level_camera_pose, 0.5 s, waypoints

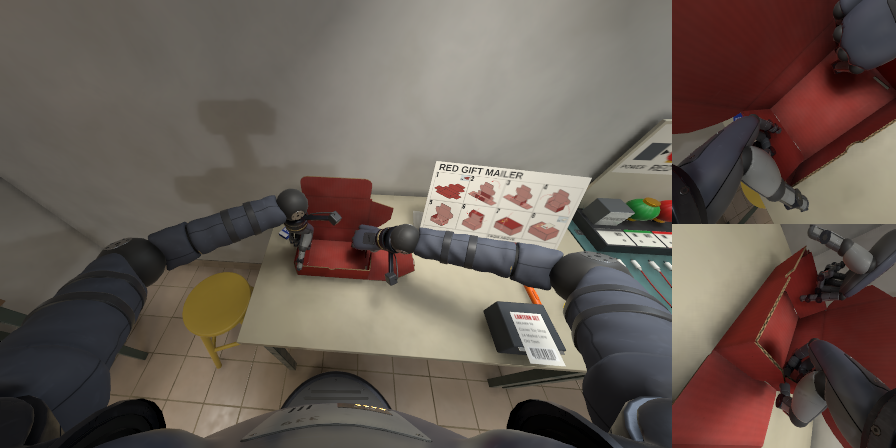R 100 626 426, 18 87 46, -97 7 24, 0, tips 15 36 106, 20 50 106, 6 45 60, -10 43 56, -22 42 51. L -97 590 367, -11 88 -46, -10 -47 -88, 73, tips 15 12 123, 16 -106 124, 6 -46 77, -10 -41 67, -21 -39 60. Base. Head 0 50. Camera 1442, 0 77 64, 100 0 0
R525657356518587546403507524000t500500500i500500500m500500500r500500500l500500500 L476647342489588454490453412073t500500500i500500500m500500500r500500500l500500500 B500500500 E500500

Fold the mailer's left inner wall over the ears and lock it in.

R526659357518587546403507525000t505520488i503484488m500499503r500499500l501499500 L474643344500586450494450414072m501503497r501501499l500500499
